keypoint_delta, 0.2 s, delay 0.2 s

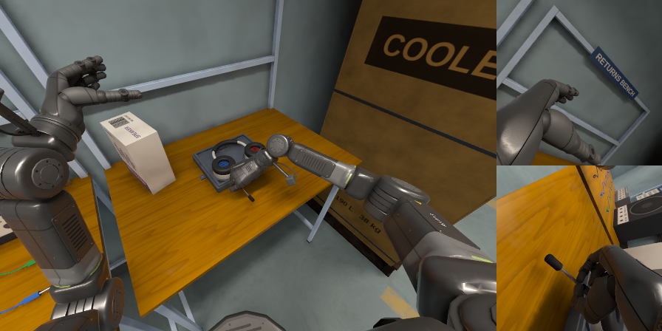R -32 535 438, -26 91 31, -82 -4 -57, 0, tips 17 37 106, 20 53 108, 7 44 67, -10 41 60, -21 40 54. L -260 140 388, 59 1 81, 77 31 -56, 96, tips 15 12 123, 21 -106 124, 4 -106 125, -13 -107 122, -28 -104 102. Base. Camera 576, 0 70 72, 100 0 0

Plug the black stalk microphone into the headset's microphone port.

R492497507512507489511507490t500501500i500498499m500500500r500500500l500500500 L500500500 B500500500
